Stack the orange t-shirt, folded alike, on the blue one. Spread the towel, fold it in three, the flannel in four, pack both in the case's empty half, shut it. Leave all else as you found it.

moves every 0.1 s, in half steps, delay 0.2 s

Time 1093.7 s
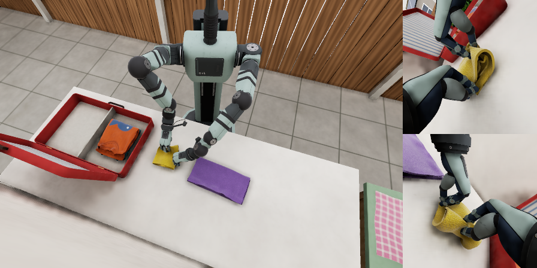C561 R462758371495596473482473406003t507524604i519538604m505542607r489537602e444656418 L476769359486599499599514504000t510461602i517464603m504459606r489462602e553695403

R508480507502496501500
R509490510503496499500
R511496512503496499500
R511504516
R514510522502498501500
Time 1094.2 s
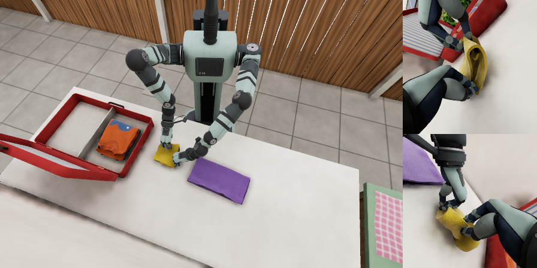C561 R464754373496597475485474405004t507524604i519539604m505542607r489537602e443652421 L476769359486599499599514504000t510461602i517464603m504459606r489462602e553695403

R513516523503498499500
R512516521503498499500
R508518520
R509520518504500501500
R508522515504500501500 L504506501
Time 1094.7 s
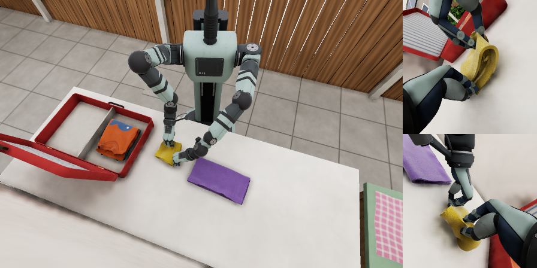C561 R467757378497597476487476404004t508524604i519539605m505542607r489537602e446653419 L476769359486599499599514504000t510461602i517465603m504459606r489462602e553695403

R506522515504500499500
R503516511 L504506501500500500500
R501514509503500499500
hold
R501504503 L502506501
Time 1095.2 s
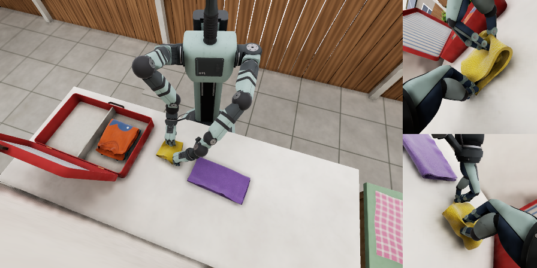C561 R468762381497598479487479403004t508524604i519539605m505542607r490537602e449657416 L476769359486599499599514504000t510461602i517465603m504458606r489462602e554695403

hold
hold
R501502504502500501500t506522493i497490495m499492495r500501500 L504500501t505488495i499505498m500506497r500498500
R502500507t505507499i500507502m498507500r498515503 L506494500500498500500t503502500i501492502m499494500r499488502
Rt504485501i500527503m498525501r497533503 L506490500t503521503i502474504m499479501r498475502
R502498507502500501500t504474500i498539501m500533499r498538501 L504486501500498500500t504531502i501468502m500474499r500473501
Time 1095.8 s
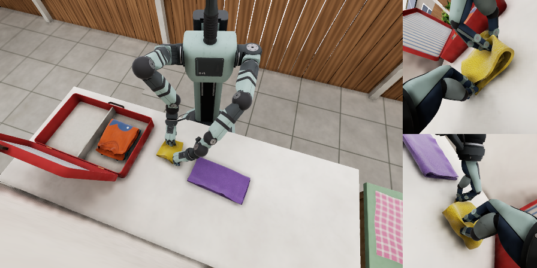C561 R468762382497598480487480403004t508524604i521539605m503543607r489540602e449657416 L477769359486599499599514504000t508461602i515463603m503457607r489459602e554694403

R502498507t503470499i497535498m501529498r501529498 L504486501i501471502m500482499r500478499
R502498507503500499500t501483499m501517498r503515497 L504486499500498500500i500484499m501488498r502489498
R502500507i499508498m500509498r502508498 L506486502500498500500r501494498
R502500507r501504499 L506486502
R502500507502500501500t500501500m500503500 L506486502500498500500
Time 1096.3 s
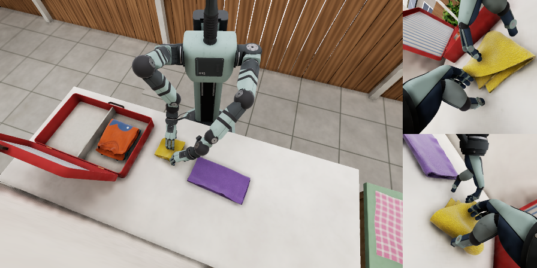C561 R468761383498598482486482403069t513497604i518581605m504578606r489579602e449655417 L478765359486599499599514506048t512491604i517430606m503431605r489431602e556691403

R502498507 L506486502500496500500
R502498507502500501500 L512480502500492500500
R504498508503500499500 L523474501501484498500
R505496510504500499500 L535466503499476496500
R503492509506500500500 L542458506499472496500
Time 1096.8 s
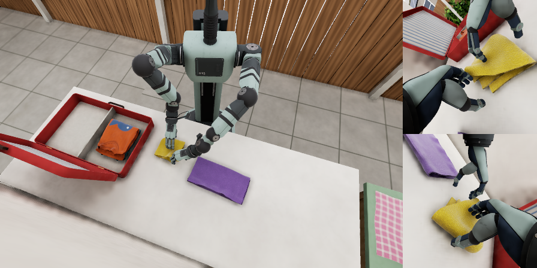C561 R468761384498599483486483402070t513498605i518581605m504581606r489581602e449654418 L480760359487599499598513512050t512492604i517429606m504430605r489429602e560686402

R501490509506500500500 L546456507501472496500e554454503
R502488507507500498500 L549460506501472496500e551458506
R499486504507498498500 L549466506502472494500
R497482501506498500500 L551468506502472494500
R496476501506498500500 L552468509504472495500
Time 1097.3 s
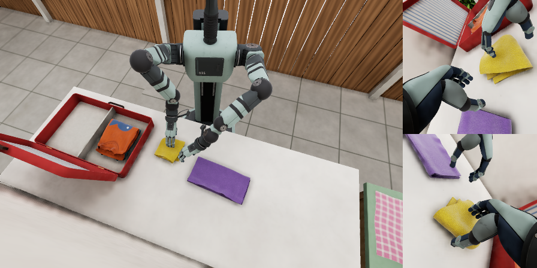C561 R469758386499599489487489401070t513498605i518581605m504581606r489581602e446650421 L492750360492600496592509537050t512492604i517429606m504430605r489429602e573673403

R496472499506496500500 L554470510504474495500
R495466496507492498500 L556472510504474495500
R493462496507490498500 L556476510502474494500
R491462495507490498500 L553480512504476495500
R491464495506492500500 L549482512504480495500
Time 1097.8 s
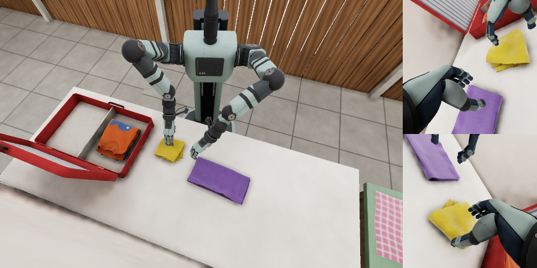C561 R467750385500600496491496400070t513498605i518581605m504581606r489581602e438644430 L506742362497600498581504558050t512492604i517429606m504430605r489429602e583663408

R494470494504494499500 L539488509504484495500
R495476496504494501500 L529492508503490497500
R496488499 L515498505501494498500
hold
hold
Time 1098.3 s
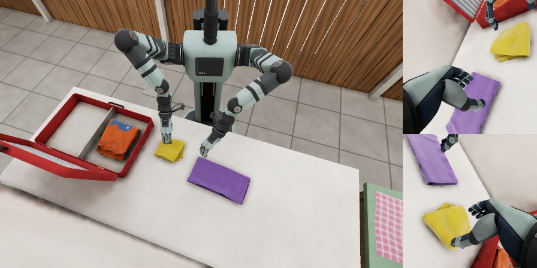C561 R465743384500600500497500400070t513498605i518581605m504581606r489581602e432641437 L515739364500600500573500568050t512492604i517429606m504430605r489429602e588659411

hold
R501504490503506499500t500503500i500494501m500497500r500496500
R501506477506514500500t500507500i500491501m500493500r500493500
R503510465508520501500t500510500i500488500m500490500r500490500
R505512460509524499500t500511500i500489500m500489500r500489500
R505516461509524499500t500502500i500501500m500499500r500495500
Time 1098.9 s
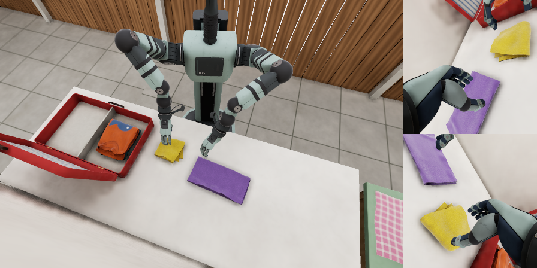C561 R465743381500600503490503400060t513502605i518574606m504577606r489576602e437641434 L515739364500600500573500569050t512492604i517429606m504430605r489429602e588659411

R502518463507522498500t500508500i500497500m500498500r500495500
R501520465507520498500t500501500m500498500r500499500e519524468
R501522466507518498500t500504500m500495500r500497500
R498524468507516498500t500502500m500499500
R499524470505514497500t500511498i500495499m500497499
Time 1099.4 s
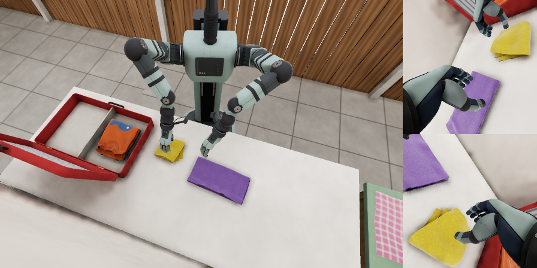C561 R466748371503599510471510405044t513511605i518567605m504569606r489568602e444646425 L515739364500600500573500569050t512492604i517429606m504430605r489429602e588659411

R499526472505514497500t499500500i500499500m500499500
R496530473505512497500t500499500m500498500
R495536477504510499500
R496538482503508499500i500501500
R499536489
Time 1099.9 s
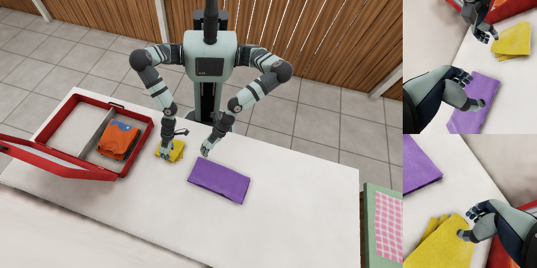C561 R465755363507599515460516410039t512514604i518565605m504566605r489566602e448654418 L515739364500600500573500569050t512492604i517429606m504430605r489429602e588659411

R501532498500502500500
R501526504
R501520504
R501512504
hold
